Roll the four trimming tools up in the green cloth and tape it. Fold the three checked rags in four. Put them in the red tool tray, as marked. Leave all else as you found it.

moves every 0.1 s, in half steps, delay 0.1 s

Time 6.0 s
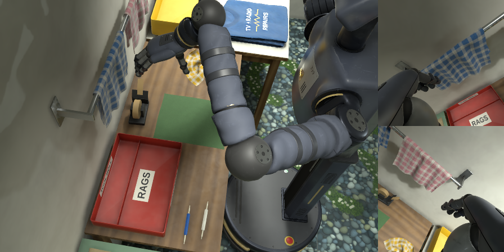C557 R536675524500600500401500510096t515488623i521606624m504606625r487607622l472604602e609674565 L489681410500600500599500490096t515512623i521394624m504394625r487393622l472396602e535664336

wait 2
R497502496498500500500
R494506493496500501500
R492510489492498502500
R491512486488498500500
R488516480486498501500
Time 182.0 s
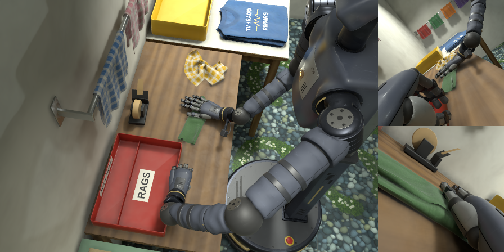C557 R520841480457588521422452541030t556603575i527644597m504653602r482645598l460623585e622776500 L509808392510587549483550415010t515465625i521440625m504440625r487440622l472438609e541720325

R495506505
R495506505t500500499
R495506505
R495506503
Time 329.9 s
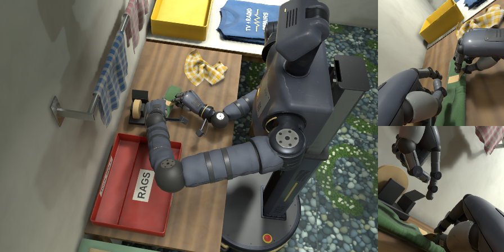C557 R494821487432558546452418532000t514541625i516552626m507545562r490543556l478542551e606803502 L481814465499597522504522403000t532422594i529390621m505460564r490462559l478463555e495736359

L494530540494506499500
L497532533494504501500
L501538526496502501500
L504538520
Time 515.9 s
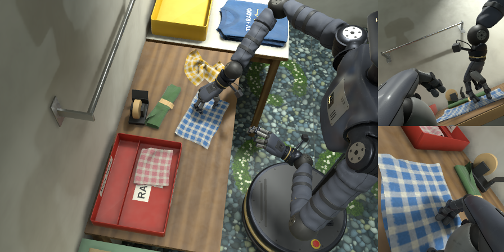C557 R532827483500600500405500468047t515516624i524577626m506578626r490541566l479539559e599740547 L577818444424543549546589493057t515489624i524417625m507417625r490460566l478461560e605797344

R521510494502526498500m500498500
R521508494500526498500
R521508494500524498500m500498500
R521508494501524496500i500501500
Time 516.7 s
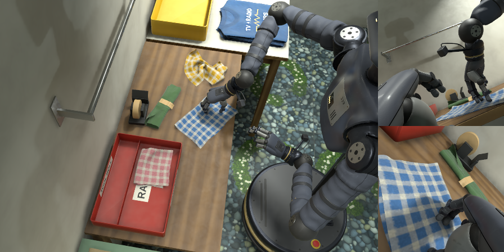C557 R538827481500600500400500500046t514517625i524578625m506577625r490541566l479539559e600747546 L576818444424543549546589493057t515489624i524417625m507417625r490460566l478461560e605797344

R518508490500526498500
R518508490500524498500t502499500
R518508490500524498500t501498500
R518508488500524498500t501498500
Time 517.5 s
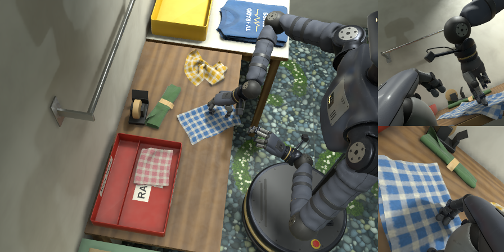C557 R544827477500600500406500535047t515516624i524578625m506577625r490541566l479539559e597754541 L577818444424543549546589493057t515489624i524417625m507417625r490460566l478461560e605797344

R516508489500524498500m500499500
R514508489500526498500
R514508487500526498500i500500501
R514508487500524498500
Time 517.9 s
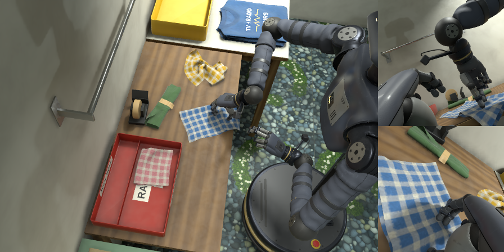C557 R547827475500600500414500551046t515516624i524577625m506577625r490541566l479539559e595759537 L577818444424543549546589493057t515489624i524417625m507417625r490460566l478461560e605797344

R512508487500524498500
R512508487500524498500t501499501
R512508489500520498500
R510508490499516496500
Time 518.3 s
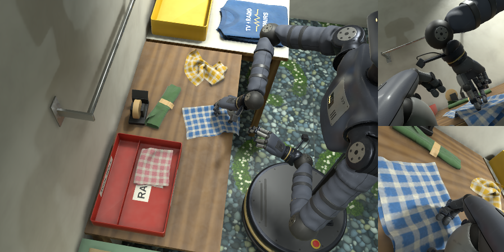C557 R549827472499600500425500566046t515517625i524578626m507577625r490541566l479539559e593763531 L577818444424543549546589493057t515489624i524417625m507417625r490460566l478461560e605797344

R507508493499512496500
R505508495500508498500t501497500
hold
Ri500498499
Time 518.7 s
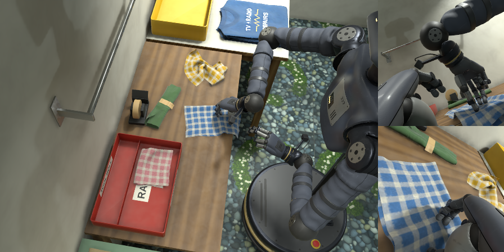C557 R550827471500600500429500571047t515516625i524577625m506577625r490541566l479539559e592765529 L577818444424543549546589493057t515489624i524417625m507417625r490460566l478461560e605797344

Rm499499500
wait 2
Rm500500501
Rt500499500i500500501
hold
Ri500501501
Rm500501500
R502506502500498500500t500498500i500502500m500502500
R503500504500496500500 L500502502
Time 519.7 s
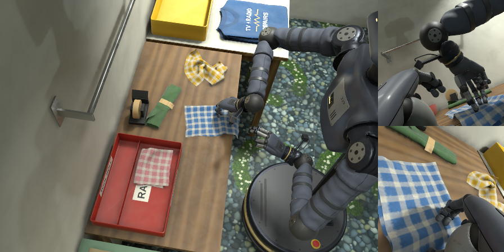C557 R550827471500600500429500571046t515516624i524576626m506577625r490541566l479539559e592765529 L577818444424543549546589493057t515489624i524417625m507417625r490460566l478461560e605797344

R505488505501494504500t499497500i500504500m500503501 L501504504t500501500i500499500m500499500
R508472509502488510500 L501506506
R511462512503484514500i500503500m500502500 L504506507500500502500t500502500i500498500m500498500
R516466517504480518500i500501500 L504508509
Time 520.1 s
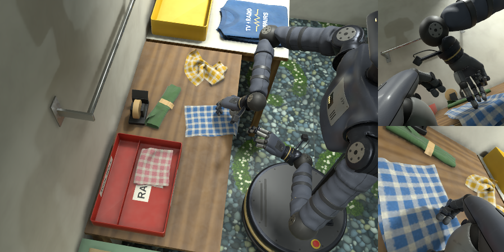C557 R551823472495600501424496565052t515513624i524580626m506580626r490541566l479539559e594762533 L577819445424543549546589493058t515490624i524417625m507417625r490460566l478461560e605798345

R520474518502480522500t500499500i500501500m500501499 L504510509500500502500t500502500i500498500m500498500
R524482518503482526500e528486535 L502512510500500502500
R528486519503482526500t500498500i500502500m500502500e529486533 L502512510500502502500t500502500i500498500m500498500
R530488518505482525500 L502510510
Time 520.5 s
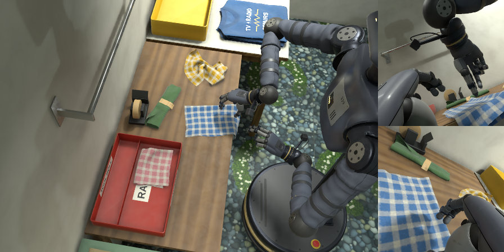C557 R554818476481598502419483556054t515512624i524581626m506581625r490541566l479539559e598760539 L577821447423542549544589493062t515492624i524415625m507415625r490460566l478461560e606799347

R530490518503482526500t500498500i500502500m500502500 L502510510500500502500t500502500i500498500m500498500
R532492518503482526500 L502512508502500502500
R535494519503482526500t500498500i500501500m500502500 L502510508502500502500t500502500i500498500m500498500
R532494518503484526500i500501500 L502510508500500502500
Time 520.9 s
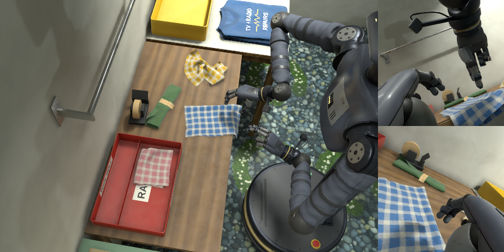C557 R560815480462593501417466544058t515510624i524583626m506583625r490541566l479539560e606758546 L578823449423541550543590493066t515493624i524413625m507413625r490460566l478461560e606800350

R532496516505484525500t500498500i500502500m500502500 L500512508t500502500
R531498512505482525500e532494518 L500514508500500502500m500499500
R531502512504482528500t500498500i500502500m500502500e534496517 L500512508i500499500m500498500
R531504510502482528500e542504518 L502512508500500502500t500501500
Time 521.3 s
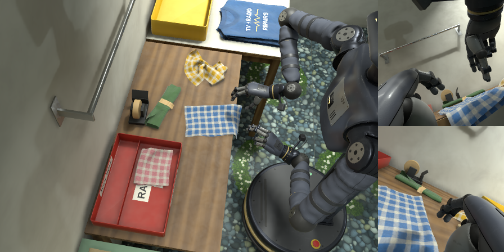C557 R567814483444583497421447530062t515508624i524585626m506586625r490541566l479539559e617757552 L578826451423539550542591494069t515495624i524412625m507411625r490460566l478461560e607800353

R533506510501484526500t500498500i500502500m500502500e550510516 L499512506t500502500i500498500
R535506509501484526500e552510514 L499510506500502502500
R535510509502484528500t500498500i500502500m500502500e547510511 L497510507m500499500
R534516507502482528500e533512503 L495512507500500502500
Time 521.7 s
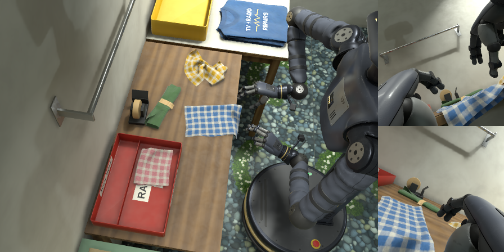C557 R573815485429570491430432520066t515506624i524587626m506588625r490541566l479539560e627759554 L577828452422538551540591494072t515497624i524410625m507410625r490460566l478461560e607801355

R530518508502482528500t500498500i500502500m500502500e524514499 L493514507t500501500i500498500m500498500
R528520507499484527500e518518496 L495514507500500502500
R524524505499484527500t500497500i500502500m500502500e514524491 L495512505499500504500t500502500
R517528503501484526500i500502500e507528486 L493512506
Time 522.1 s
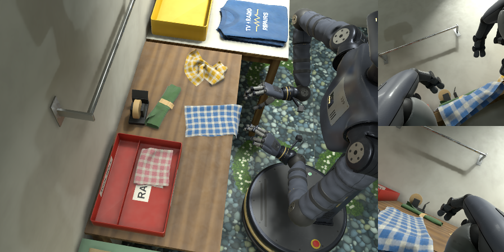C557 R580818486418555482443419512070t515505625i524589626m506589625r490541566l479539560e631763554 L576831454422536551539592494075t515498624i524408625m507408625r490460566l478461560e607802358

R507534503503486526500t500497500i500503500m500503500e502534479 L493512506500500502500i499499500m500499500
R495548497503492524500 L493510506
R491554494502498518500t500498500i500502500m500502500 L495508505i500499500
R490544492500500512500 L496506503
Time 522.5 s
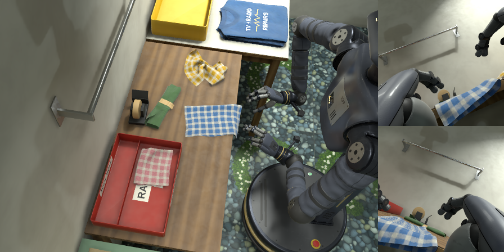C557 R580825486412541475457410506075t515502625i524592626m506592625r490541566l479539560e631769550 L575833455421535550538593494077t515499624i523407625m507407625r490460566l478461560e607802360

R491528496501500506500m500501500 L498504500500500502500
R496512499
hold
R500500500500502500500
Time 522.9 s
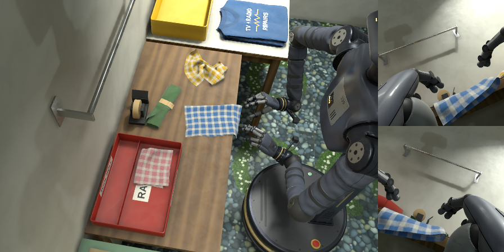C557 R579831485410535475462408506078t514500625i524593626m506593625r490541566l479539560e629776545 L574834455421534551537593494077t515499624i524407625m507407625r490460566l478461560e607802361

hold
hold
hold
R496500499 L496500503
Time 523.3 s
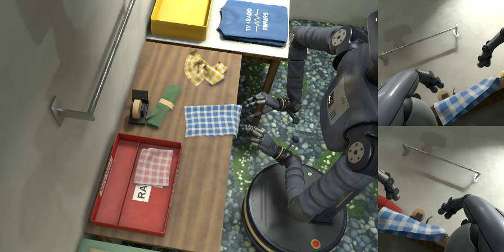C557 R579831485410535476462408506078t514500625i524593626m506593625r490541566l479539560e629776544 L574834455421535551537593494077t515499624i524407625m507407625r490460566l478461560e607802361

R494500499 L493502506
R492500500 L491502506
R490498500 L491502506
R490498500 L491500506
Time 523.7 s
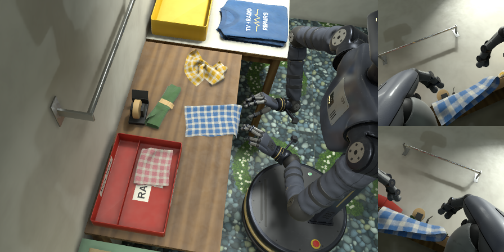C557 R577831485410535476462408506078t514500625i524593626m506593625r490541566l479539560e629776544 L573834457421534551537593494077t515499624i524407625m507407625r490460566l478461560e607802362

R490498500 L491500506
R490500500 L489502506500500498500
R490500500 L489502504
R490500500 L489500504
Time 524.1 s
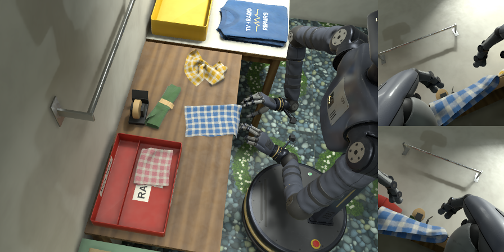C557 R575831485410535476462408506078t514500625i524593626m506593625r490541566l479539560e628776544 L571835458421535551537593494077t515499624i524407625m507407625r490460566l478461560e606802363

R490500500 L491500504
R490498500500500502500 L489500504
R490498500 L488502502
R488500500 L488500502
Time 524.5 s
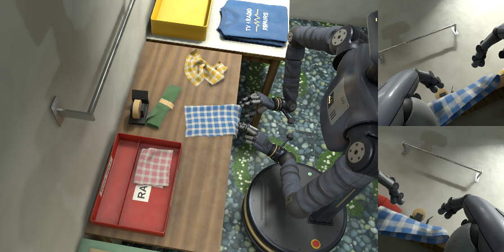C557 R573831485409534476463407506078t514500625i524593626m506593625r490541566l479539560e627776544 L568835459421535550538593494077t515499624i524407625m507407625r490460566l478461560e605802364

R488500500 L490500502
R490500500 L488500502
R490500500 L488500502
R490500500 L488500502
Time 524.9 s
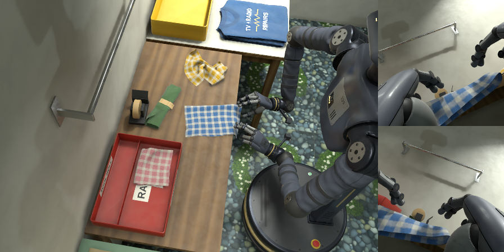C557 R570831485409534476463407506078t514500625i524593626m506593625r490541566l479539560e627776544 L566835459421535550538592494077t515499624i524407625m507407625r490460566l478461560e604801364

R490500500 L490500502
R490500502 L490500502
R490500502 L488498502
R490500502 L488498502
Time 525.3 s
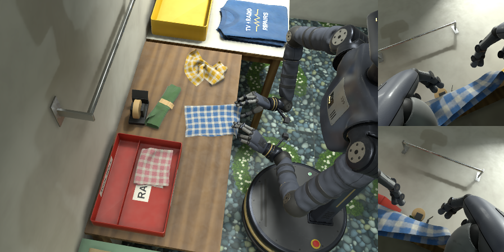C557 R568831486409534476463407506078t514500625i524593626m506593625r490541566l479539560e626775544 L563835460421535550538592494077t515499624i524407625m507407625r490460566l478461560e604801365

R490500500 L488500502
R490498500 L488500502
R492498500 L488500502
R492500502 L490500500
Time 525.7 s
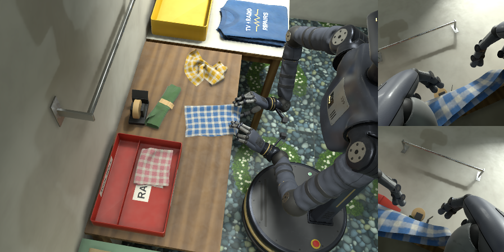C557 R566831486409534476463407506078t514500625i524593626m506593625r490541566l479539560e625775544 L561835460421535550537593494077t515499624i524407625m507407625r490460566l478461560e603801365

R490500502e489498498 L490500500
R490500500 L488498500
R490500500 L488498502
R492502500 L490500502
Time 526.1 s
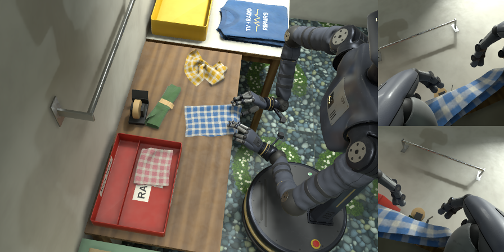C557 R564831486409534476463407506078t514500625i524593626m506593625r490541566l479539560e624775543 L559835460421535550538592494077t515499624i524407625m507407625r490460566l478461560e602800366

R494500501 L492500502
hold
hold
hold
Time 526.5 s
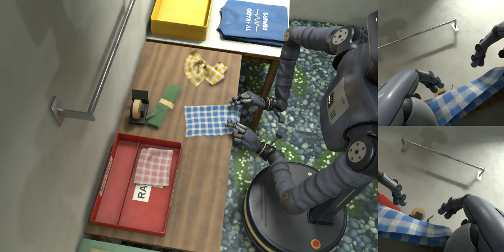C557 R563831486409535476463407506078t514500625i524593626m506593625r490541566l479539560e623775543 L557835461421535550538592494077t515499624i524407625m507407625r490460566l478461560e601800366

hold
Ri500501500 L502498500t500498500m500501500
Rt501504500i500499500m500497500r500500499l500500499 L504496499t500494500i500502500m499503500r500500499l501500499
R502498500t501503500i500498500r500499500l500500501 L504494497t500496500i500503500r500499500l501500500
Rt500504500i500496500m500495500l500500501 L504494497t500495500i500505500m500505500r500499500
R502498500t500504500i500496500m500495500r500500501 L502494500i500505500m500505500r500500501
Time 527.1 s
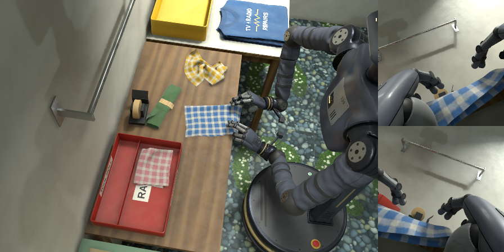C557 R563831486409535476463407506073t515503625i524592626m506591625r490540566l479539560e623775543 L558834460421535550538592494071t515495624i524409625m506410625r490460566l479461559e601800366

Rt500504500i500496500m500495500 L502494502t500495500i500505500m500505500
R502498500t500504500i500496500m500495500l500500499 L504494499i500505500m500504500
Rt500504500i500496500 L504494499t500497500i500501500m500501500r500500499
Ri500496500 L502496500t500492500i500503500m500504500r500500498l500499498e494498501
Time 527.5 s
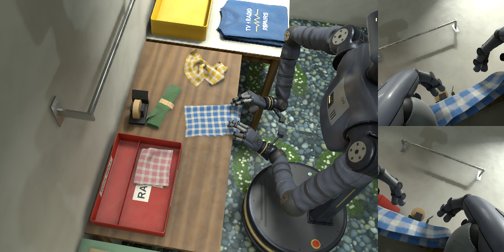C557 R563831486409535476463407506063t515508625i524586626m506584625r490540566l479539560e624775543 L559833460421535550538592494060t515490624i524416625m506416625r490460567l479461560e601800365

Rt500503500i500499500m500498500r500500499 Lt500499500i500501500m500501500r500500499l500499500e495498503
Rt500507500i500497500m500496500r500500497l500500498 Lt500501500
Rt500501500i500499500m500499500r500500499l501500500 Lr500500501l500500501
R502500498t500499500m500501500r500500501l500500501 Lt500502500
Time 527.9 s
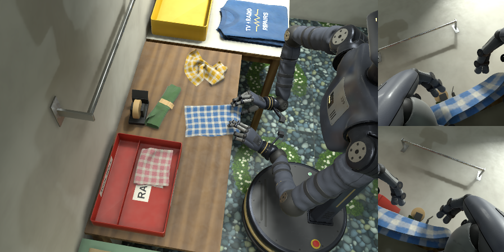C557 R563831486409535476463407506054t515513625i524583626m506581625r490540565l478539558e624775543 L559832461421535550538593494056t515488624i524417625m506417625r490460565l479460559e600799365

Rt500499500i500497500m500499500 Lt500498500i500503500m500503500
Rt500504500i500498500m500497500 L502498500t500496500i500502500m500502500
R502498500t500502500m500498500 L504496499t500498500i500502500m500502500
Rt500502500i500499500m500499500 L506496499t500498500i500501500
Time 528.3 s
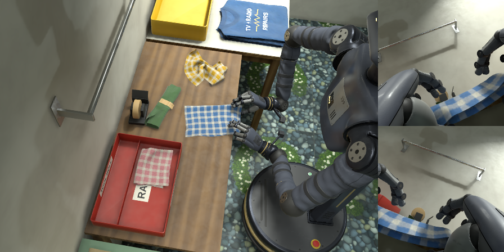C557 R564831486409534476463407506051t515514625i524581626m506580625r490540566l478539560e624775543 L559832461421535550538592494053t515486624i524419625m506419625r490460566l479461560e600800365

Rt500506499i500496499m500497499r500500498l501500499 L506498499t500494500i500504500m500503500r500500498l500500499
R502498500t500504500i500495500m500496500r499500500l501500500 L506498499t500496500i500505500m500505500r500500501l500501500
Rt500501500i500499500m500499500r500500501 L506498499t500496500i500505500m500505500r500500501
R502498502t500504500i500497500m500497500r500500499l500500499 L504496499t500497500i500505500m500505500r500500501
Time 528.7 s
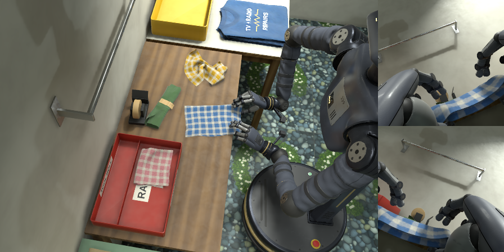C557 R564830486409535476463407506044t515518624i524577625m506577625r490540566l479539559e624774544 L560831460421535550538592494044t515482624i524424625m506424625r490460566l478461560e601800364

Ri500495500m500495500r501500500l500500501 L504496499t500498500i500501500m500501500
R502500500l500500501 L504496499t500494499i500503499m500503499r500500498l501499498
R504500497t500503500i500495500m500496500r500500501l500500501 L506498499t500496500i500505500m500505500r500500499l500499500
Rt500503500i500495500m500496500 L506498499m500504500r500500501
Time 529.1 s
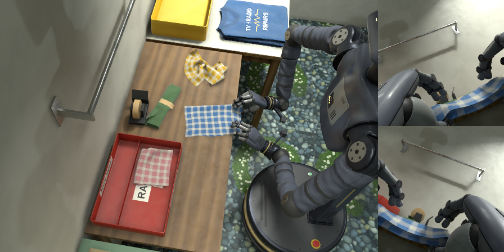C557 R564830486409535476463407506036t515522624i524572625m506572625r491540566l479539560e624774544 L561831460421535550538592494036t515478624i524427625m506427625r490460565l479461559e601800364

R502498500t500503500i500495500m500496500 L506498499t500497500i500504500m500504500r500500501l500500501
R502498500t500503500i500495500m500496500 L506496499t500497500i500505500m500504500
R502498500t500504500i500495500m500496500 L506496499t500496500i500505500m500504500
R502498500i500495500m500496500 L506498499t500497500i500505500m500504500
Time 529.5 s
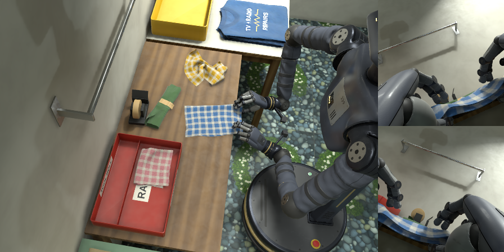C557 R565830486409534476463407506027t515525624i524566625m506567625r490540566l479539560e624774544 L562830460421535550538592494027t515474624i524433625m506432625r490460566l479461560e602800363

R502498502t500504500i500495500m500496500 L506498501t500496500i500505500m500504500
R504500501t499504500i500496500m500496500 L506498501t500496500i500505500m500504500
Rt499504500i500495500m500496500 L506496501t500496500i500505500m500504500
R502500500t500504500m500495500 L506498499t500496500i500505500m500504500
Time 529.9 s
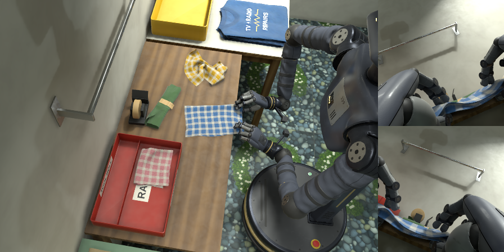C557 R566830486409535476463407506016t515530624i524560626m506562625r490540566l479539560e625774544 L564830460421535550538592494017t515470624i524439625m506437625r490460566l479461560e602800363

R502498500t500504500i500494500m500495500 L506498499t499496500i500505500m500504500
Rt500504500i500494500m500495500 L506498499t499496500i500505500m500504500
R502500500t500504500i500494500m500495500 L504498499t500496500i500506500m500504500
R502500500t500504500i500494499m500495500 L504498499t500496500i500506500m500504500
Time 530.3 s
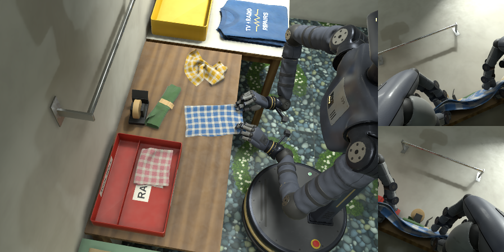C557 R566829486409534476463407506005t515535624i524554626m506556625r490540566l479539560e625774544 L565829460421535550538592494006t515465624i524445626m506442625r490460566l479461560e602800362

Rt500505500i500494499m500495500 Lt500496500i500506499m500504500
Rt500505500m500494500 L500500500t500496500i500505498m500505500
Rt500506500m500493499 Lt500495500m500505500
Rt500508500m500497499 Lt500493500m500506500
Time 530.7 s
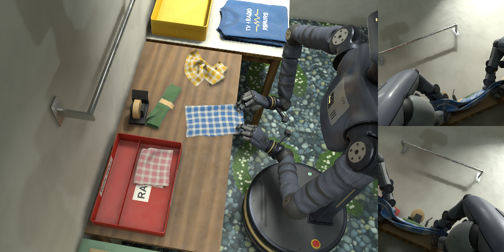C557 R566829486409534476463407506000t515537626i525550626m507554627r490540566l479539560e625774544 L565829460421535550538593494000t515463625i525450625m506447626r490460566l479461560e603800362

Rt500508498i498496499m499494497l500500499 Lt500498499m500506499
Rt501513496i497493498m499491496r500500498l500500498 Lt501492498i498502500m500503498
Rt501517494i496490497m499488495r500500497l501500497 Lt501487496i497505499m500505497r500500498l500500498
Rr500500497 Lt502482494i497507497m499506496r500500497l501500497
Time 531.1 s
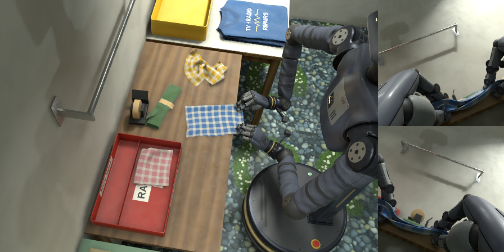C557 R566829486409534476463407506000t515538626i524550626m507554628r490540564l479539558e625774544 L565829460421535550538593494000t515463626i525449626m507449626r490460566l479461559e603800362

Rr500500497l501501497 Lr500500497
Rr500500497 Lr500500497l501499497
Ri498492497r500500497l500500498 Lr500500497
Rr500500497l500500498 Lr500500497l500500498
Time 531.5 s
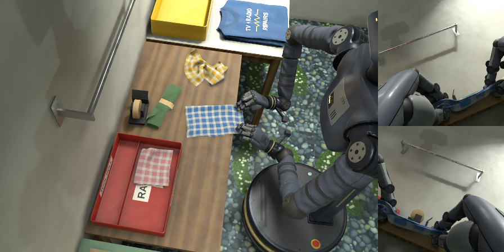C557 R566829486409534476464407506000t515537626i524549625m507553628r490540561l479540555e625774544 L565829460421535550538593494000t515461625i525449626m506449626r490460562l479460555e603800362

R500502500l500500498 Lr500500497l500500498
R500496500502500498500r500501497l500501498 L500494500l500500498
R498488500l500501498 L498486500r500499497l500499498
R498474500499500496500 L494474499500498498500l500499498
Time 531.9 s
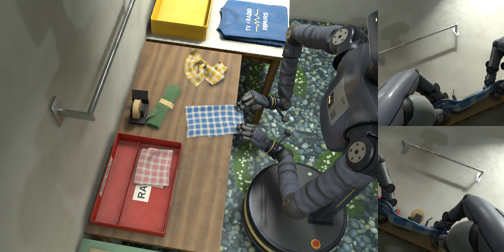C557 R566828486409535476463407505000t515537626i525549625m507553628r490540558l479540553e625774545 L565828460421535551538592494000t515461625i525449626m506449626r490460559l479460553e602800362

R496462499499500494500r499501499l500501499 L491462498499498496500
R492452500499500494500l500501499 L489452498499500494500r499499499l500499499e479490480
R490448500499500494500r500501499 L485448499499500494500e476486481
R487446499498500492500r500501499 L481448498499500494500r500499499
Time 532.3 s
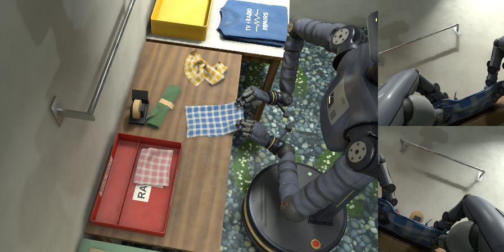C557 R565820486411539476459409506000t515537626i525549625m507552628r490541557l478542551e626768549 L563820460422538550541591494000t515461625i525449626m506449626r490459557l478458551e600799359

R485446497498500492500r500502499 L477448497498500492500r500498499
R481448496498500492500e500464518 L475448497498500492500
R476450495499500494500 L474450495500500492500
R474450495498500492500 L473450495501500494500
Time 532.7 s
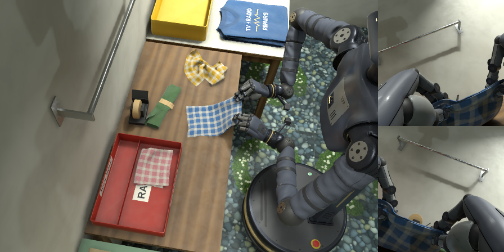C557 R561809485413544476454412507000t515537626i525549625m507552628r490543556l478542551e627760554 L558809459424543549546589493000t515461625i525449626m506449626r490457556l478458551e596796355

R476450495498500492500 L470450494499500494500
R476450495499500494500 L473450495499500494500e475482489
R476450495499500496500 L472450493499500494500e474480491
R473450495499500496500 L472452493499500494500e476480491
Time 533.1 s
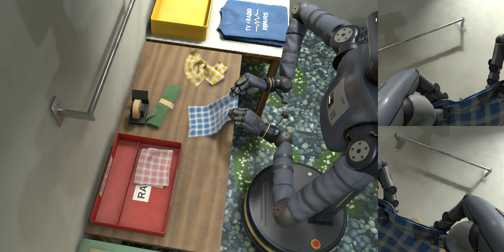C557 R556799484416548476449414508000t515537626i525549625m507552627r490543556l478542551e628754557 L552799458427547549550586492000t515461625i525449626m506449626r490457556l478458551e592793352

R470452494499500494500 L470450494499500494500
R470452492499500494500 L470450494499500496500
R470452492499500496500 L470452492499500496500
R470452492499500496500 L469452490501500496500
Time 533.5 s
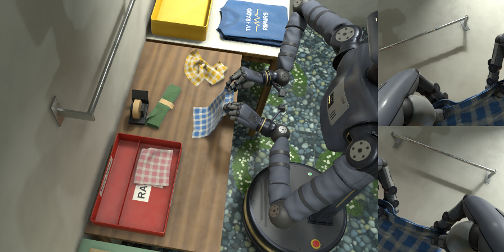C557 R550789483418551475446416508000t515537626i525549625m507552627r490543556l478542551e628748559 L546788457429550549553584491000t515461625i525449626m506449626r490457556l478458551e587789350

R467454490499500494500 L469454490501500494500e474476491
R467454490499500494500 L469454490499500494500e470472494
R467454490499500496500 L469454488499500494500
R471454488499500496500e477480497 L471454488499500496500
